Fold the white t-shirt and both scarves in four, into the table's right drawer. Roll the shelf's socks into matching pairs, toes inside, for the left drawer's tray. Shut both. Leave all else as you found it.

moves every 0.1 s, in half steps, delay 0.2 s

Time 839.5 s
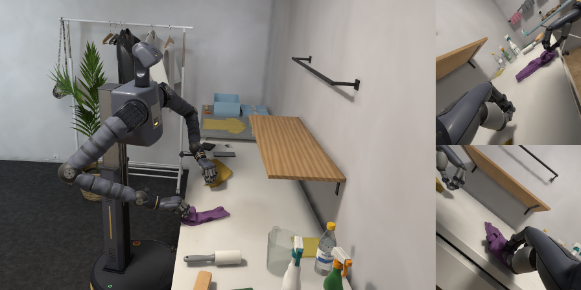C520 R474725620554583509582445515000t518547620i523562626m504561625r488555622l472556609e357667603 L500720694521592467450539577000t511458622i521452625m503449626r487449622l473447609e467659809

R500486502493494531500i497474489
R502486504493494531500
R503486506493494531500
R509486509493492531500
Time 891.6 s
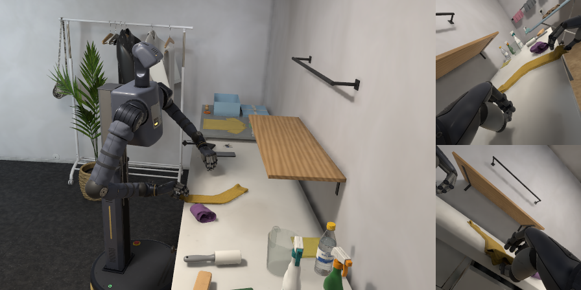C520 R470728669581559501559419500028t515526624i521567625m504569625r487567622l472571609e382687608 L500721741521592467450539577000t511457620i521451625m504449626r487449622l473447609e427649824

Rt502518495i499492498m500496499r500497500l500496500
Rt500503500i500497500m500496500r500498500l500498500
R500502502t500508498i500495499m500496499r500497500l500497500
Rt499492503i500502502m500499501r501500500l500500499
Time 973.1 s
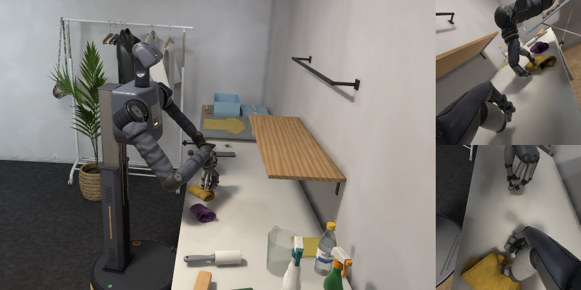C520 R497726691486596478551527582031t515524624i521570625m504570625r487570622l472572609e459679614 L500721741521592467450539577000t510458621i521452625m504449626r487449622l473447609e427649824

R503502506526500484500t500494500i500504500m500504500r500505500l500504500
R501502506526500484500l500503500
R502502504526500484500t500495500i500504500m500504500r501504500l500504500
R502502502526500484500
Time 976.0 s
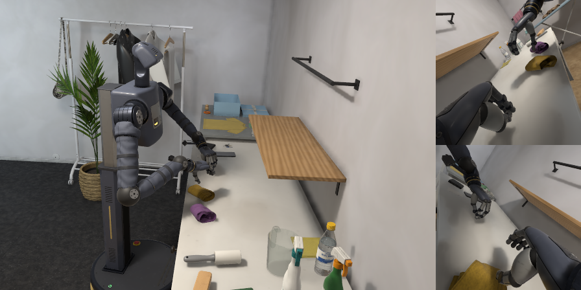C520 R494707684530590531563457565060t515509624i521584625m504584625r487585622l472586609e419685594 L500721741521592467450539577000t510458621i521452625m504449626r487449622l473447609e427649824

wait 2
B498500501
B491500505
B481500510
B471500515
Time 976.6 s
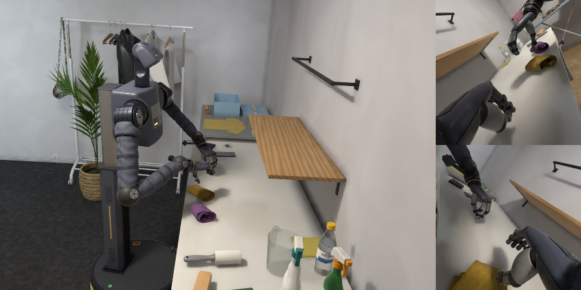C520 R493707684530590531563457565060t515509624i521584625m504584625r487585622l472586609e418685594 L500721741521592468449539577000t510458621i521452625m504449626r487449622l473447609e425649825

B462499519
B454499523
R497502506 B447499526
B441499529
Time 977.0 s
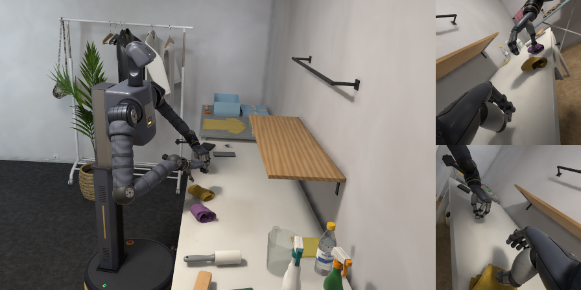C520 R480707691528590533559457568060t515509624i521584625m504584625r487585622l472586609e409685597 L484721748522592469446539574000t510458621i521452625m504449626r487449622l473447609e403649828

L495504508 B436498533
B433498534
B431498534
B431498534
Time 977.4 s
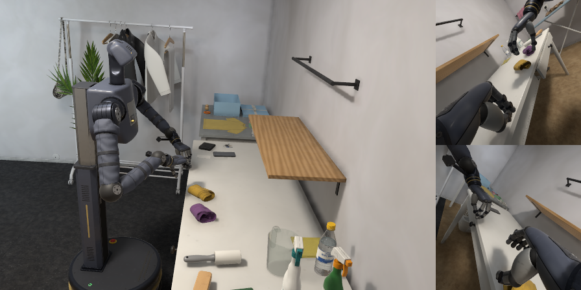C520 R455707701525590535553457573060t515509624i521584625m504584625r487585622l472586609e391686602 L453721758525592471439539569000t510458621i521452625m504449626r487449622l473447609e363649831

B432498535
B435498533
B439498531
B445498528
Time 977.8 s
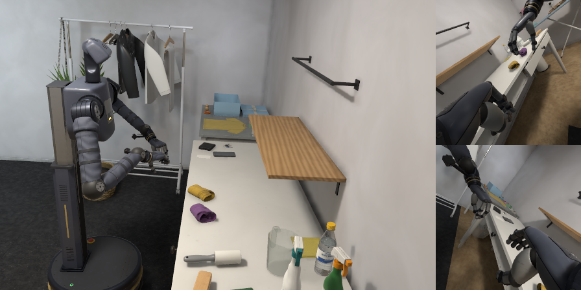C520 R424707710521590537545457578060t515509624i521584625m504584625r487585622l472586609e372686605 L417721767528592473432539563000t510458621i521452625m504449626r487449622l473447609e321650829

B452499524
B460499519
B468499515
B478499511
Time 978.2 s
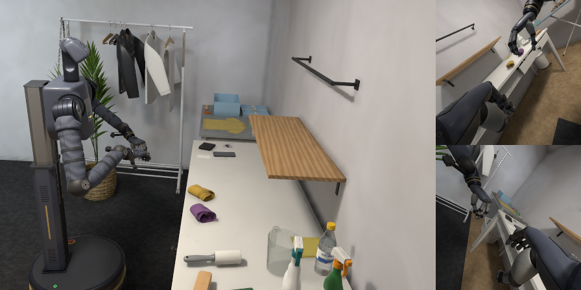C520 R400707714519590539538457582060t515509624i521584625m504584625r487585622l472586609e358686605 L388721770531592476428539557000t510458621i521452625m504449626r487449622l473447609e290650826

L499506506 B488499505
R504506502
hold
hold
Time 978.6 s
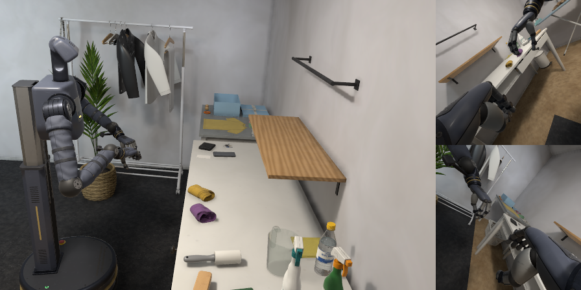C520 R391707715517590540536457583060t515509624i521584625m504584625r487585622l472586609e353686605 L378721771531592477426539555000t510458621i521452625m504449626r487449622l473447609e281650824

hold
hold
L495504506
hold
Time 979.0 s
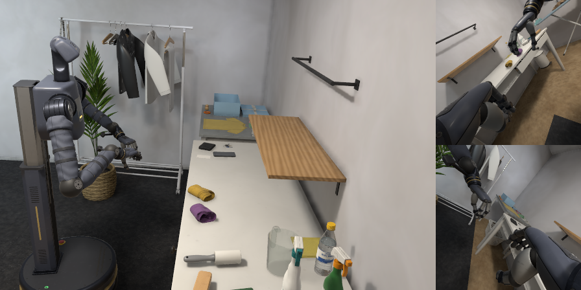C520 R392707715517590540536457583060t515509624i521584625m504584625r487585622l472586609e354685605 L378721771531592477426539555000t510458621i521452625m504449626r487449622l473447609e281649824

hold
hold
hold
L495508506 B500500500
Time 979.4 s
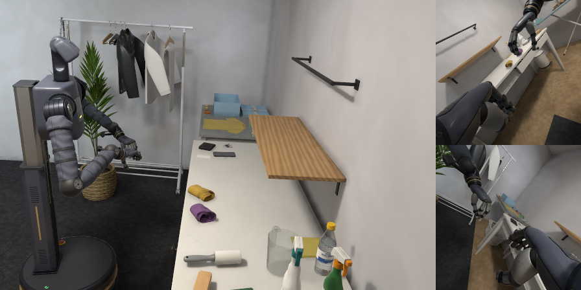C520 R392707715517590540536457583060t515509624i521584625m504584625r487585622l472586609e354685605 L378721771531592477426539555000t510458621i521452625m504449626r487449622l473447609e281649824

R500514504e498490460 L495518506e530488523
R500530504e498508460 L497534506e532504525
R498546504e498520460 L497548506e532518523
R500556504e496522459 L497558508e530526521
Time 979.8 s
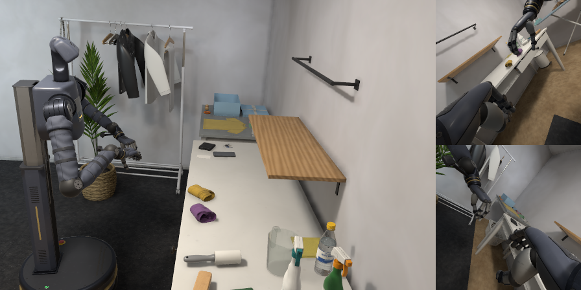C520 R392709715517590540536457583060t515509624i521584625m504584625r487585622l472586609e354689605 L378723771531592477426539555000t510458621i521452625m504449626r487449622l473447609e281653824

R500556502e496520459 L495556506e530524521
R500550502e498520460 L495550506e530520523
R500546504e500520462 L495548506e530518525
R500544504e500520464 L497546506e530516525
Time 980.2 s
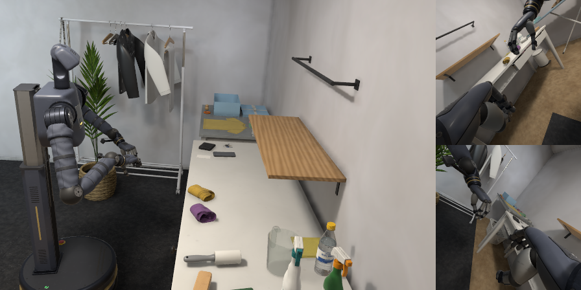C520 R392720715517590539536457583060t515509624i521584625m504584625r487585622l472586609e353698605 L378734771531592477426539555000t510458621i521452625m504449626r487449622l473447609e281663823

R500542504e500520464 L497544506e530514525
R498540504e500520462 L497542506e530514525
R498534502e502520462 L495536506e531506529
R500520502e501504464 L495522506e531492529
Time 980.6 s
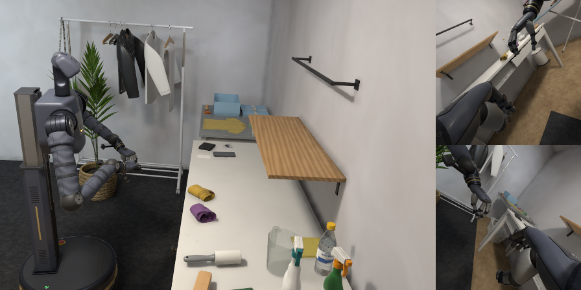C520 R392729716517590540536457583060t515509624i521584625m504584625r487585622l472586609e353707605 L378743771531592477426539555000t510458621i521452625m504449626r487449622l473447609e281672823

Re501488464 Le532478527
L497504506
hold
hold
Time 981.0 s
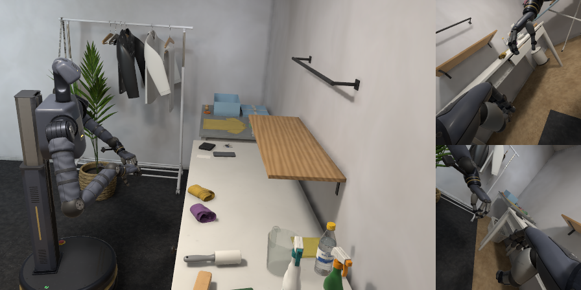C520 R392731715517590540536457583060t515509624i521584625m504584625r487585622l472586609e354710605 L378746771531592477426539555000t510458621i521452625m504449626r487449622l473447609e281674824

R507500495500502500500t500499500m500501500l501501500 L511506509490492501500
R515494485498504500500i500501500r500501500l501502500 L525506510480482502500t499500500i500499500m500501499r500499500l500499500
R518492482 L531506511476478504500t499503501i501494502m500498499r500497500l500497500
R518492482498504502500t500498500i500502500m500502500r500502500l500501500 L531508511475478506500t499506501i501490502m500495499r500494500l500494500
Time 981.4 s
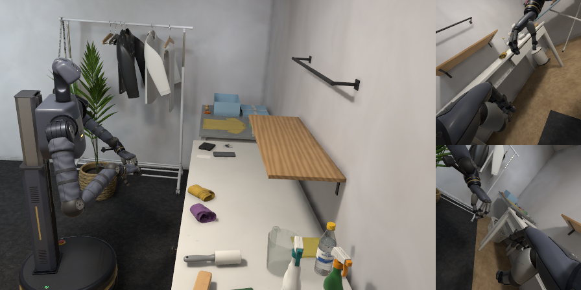C520 R393731714518590539537457582061t515509624i521584625m504585625r487585622l472587609e354709603 L380746772531591474423541550000t510458621i521452625m504449626r487449622l473447609e281678823

R520492482m500501500 L531508511475476506500t499507501i501491501m500495500r500494500l500494500
R520492484498504502500m500502500l500501500 L531508511478476504500t501506501i500491500m500495500r500495500l500495500
R518494484 L531506509478478504500t502503501
R518494482498504500500t500499500i500501500r500501500l500501500 L531506509476478504500t503502501i499497499m500497500r500497500l500498500
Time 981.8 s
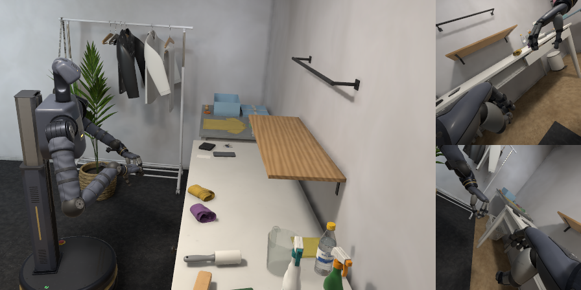C520 R398729709518591538539458582064t515507624i521586625m504586625r487587622l473589609e357706600 L387746772534587463415545527004t509463622i522445627m504444625r487443622l473441609e282684819

R518492482498504500500 L531506511476476504500t503501501
R518492484498504502500t500498500i500502500m500501500r500502500l500501500 L529506509478476504500t502502501i500499500m500498500r500498500l500498500
R518492482 L531506509478478504500t502501501
R520492482498504502500t500498500i500502500m500502500r500502500l500501500 L531508509478478504500t501502501i500498500m500498500r500498500l500498500
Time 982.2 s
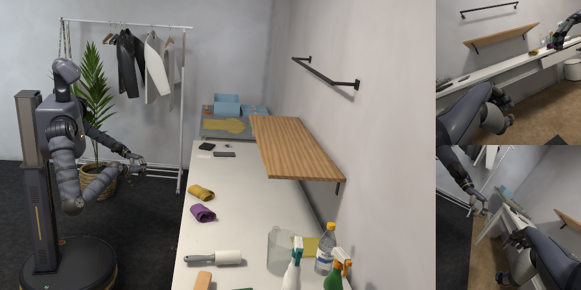C520 R402726705519591536542459581066t515507624i521587625m504587625r487588622l473590609e358703597 L395746774538580454411545504011t512466623i521441625m503441626r487440622l473438609e284690816

R520492484 L531506509476478504500t501501501
R518494484498504500500m500502500l500502499 L531506509476476504500t501502501i500498500m500498500r500498500l500498500
R518492484498504500500t500499500 L531508507478476504500t501501500i500498500
R518492484498504502500t500498500i500501500r500501500l500502499 L531506507478478504500t501502500i500498500m501498500r500498500l500498500
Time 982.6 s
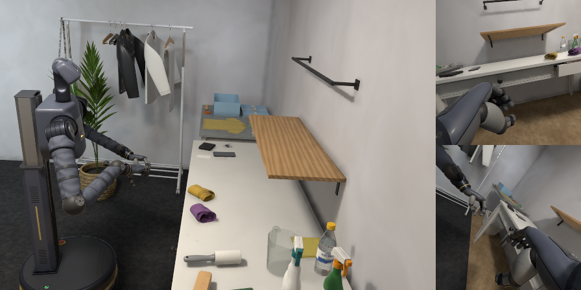C520 R406724700518592535544461581069t515505624i521589625m504589625r487590622l472591609e360700593 L402746775544573448410540481015t513468624i521439625m503439625r487438622l473436609e286695813

R518492484l500501500 L531506509478478504500t501501500i500498500
R518494482498502502500i500502500m500501500r500502500 L531506509478476504500t501502500i500498500m500498500r500498500l500498500
R518492482498504500500l500501500 L529508507476476504500
R518492484498504500500t500499500m500502500 L531506507476478504500t500502500i500498500m500498500r500498500l500498500
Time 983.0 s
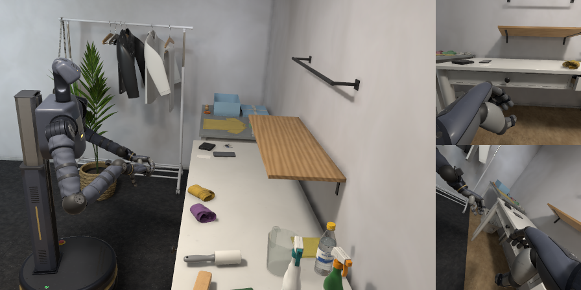C520 R410722695519593533547462580072t515503624i521590625m504590625r487590622l472593608e362696590 L409746776551565444414532460018t514470624i521437625m504437625r487436622l473434609e290699810

R515492485498504502500 L531506507477478506500
R518494484498504502500t500498500i499502500m500502500r501502500l500501499 L531506507477476506500t500502500i500498500m500498500r500498500l500498500
R518494484 L531508507476476504500e528520483
R518492484498502500500t500498500i500502500l500502499 L531506507476478504500t500502500i500498500m500498500r500498500l499497500e528520481
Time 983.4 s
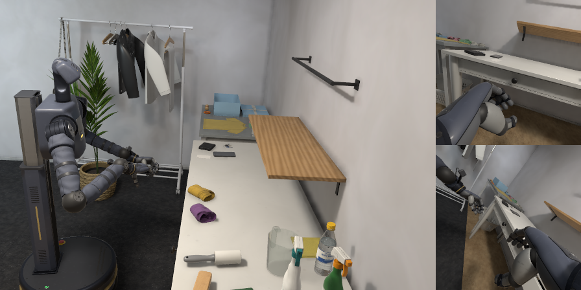C520 R414719691519593531550463579074t515503624i521591625m504592625r487592622l472593608e363692587 L416746777558557442422520441022t515472624i521435626m504435625r487434622l473432609e294703807

R518492484498504502500 L531506507478478504500e528522479
R518494484498504502500m500501500r500501500 L530508505478476504500t500502500i500498500m500498500r500498500l500498500e528524477
R518492484498504502500t500499500 L532506505478476504500e529526473
R518492484t500499500i500501500m500502500r500502500l499504499 L531506507477478506500t500503500i500498500m500498500r500498500l500498500e529526471
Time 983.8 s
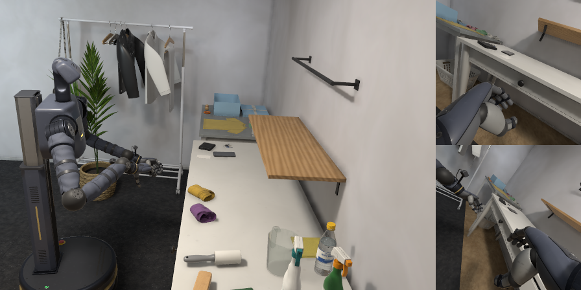C520 R418717686519593530552464578077t515501624i521593625m504593625r488593622l473592608e364688584 L423746778566549444433506426026t515473624i521433626m504433625r487432622l472430609e298707803

R518494484498502502500t500499500 L531506507477478506500m500498500e531526467
R518494484498504502500t500498500i500502500m500502500 L532506505476476504500t500503500i500498500m500498500r500498500l500498500e532526463
R517492486498504500500 L532506505476476504500m500498500e534526459
R515492485498504500500i500502500r500501500l500501499 L532506505477478506500t501502500i500498500m500498500r500498500l500498500
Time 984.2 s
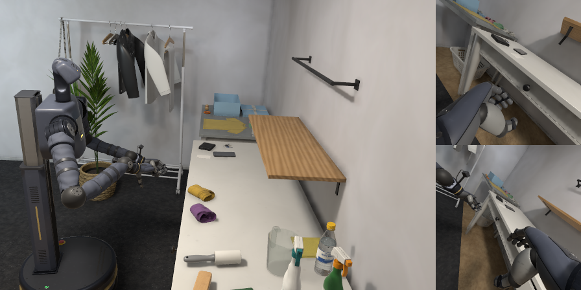C520 R422715681519594528554466577080t515499624i521594625m504594625r488595622l472595607e365683582 L430747779574542448447490416031t514476624i521431626m504430626r487430622l472428609e304711798

R515492485498502502500 L532506505477478506500
R518492484498502502500t500499500m500501500r500502500l500502499 L532506505476476504500t500502500i500498500m500498500r500498500l500498500
R518492484498504502500l501499501 L532506505476476504500
R515494485t500499500i500501500m500502500l501499501 L532504505478478504500t500502500i500498500m500498500r500498500l500498500
